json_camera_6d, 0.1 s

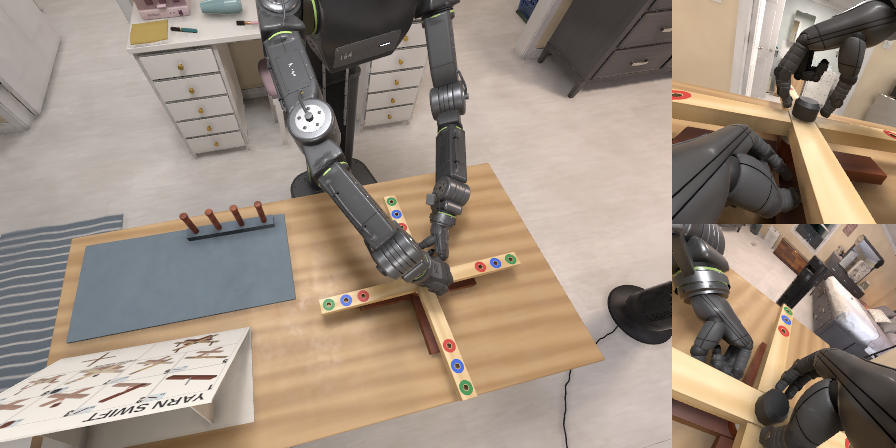R 202 126 699, -2 48 88, 100 1 1, 37, tips 12 15 105, 20 64 105, 5 64 105, -9 34 55, -18 33 50. L 201 100 789, -73 61 31, -46 -78 42, 5, tips 13 -27 105, 13 -52 106, 5 -37 62, -8 -34 55, -18 -33 50. Base. Camera 767, 1 -48 -88
{"right": {"position": [0.202, 0.126, 0.699], "rotation": [0.008, -0.876, 0.482, 1.000, 0.014, 0.010], "gripper": 0.037, "thumb": [0.012, 0.015, 0.105], "index": [0.020, 0.064, 0.105], "middle": [0.005, 0.064, 0.105], "ring": [-0.009, 0.034, 0.055], "little": [-0.018, 0.033, 0.050]}, "left": {"position": [0.201, 0.100, 0.789], "rotation": [-0.497, -0.167, -0.851, -0.464, -0.778, 0.424], "gripper": 0.005, "thumb": [0.013, -0.027, 0.105], "index": [0.013, -0.052, 0.106], "middle": [0.005, -0.037, 0.062], "ring": [-0.008, -0.034, 0.055], "little": [-0.018, -0.033, 0.050]}, "base": [0.000, 0.000, 0.000]}

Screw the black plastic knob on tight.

{"right": {"position": [0.203, 0.125, 0.701], "rotation": [-0.055, -0.876, 0.479, 0.998, -0.043, 0.036], "gripper": 0.037, "thumb": [0.012, 0.015, 0.105], "index": [0.020, 0.064, 0.105], "middle": [0.005, 0.065, 0.105], "ring": [-0.009, 0.034, 0.055], "little": [-0.018, 0.033, 0.050]}, "left": {"position": [0.201, 0.102, 0.793], "rotation": [-0.500, -0.164, -0.850, -0.464, -0.779, 0.423], "gripper": 0.006, "thumb": [0.006, -0.026, 0.105], "index": [0.012, -0.053, 0.106], "middle": [0.005, -0.037, 0.062], "ring": [-0.008, -0.034, 0.056], "little": [-0.018, -0.033, 0.050]}, "base": [0.000, 0.000, 0.000]}
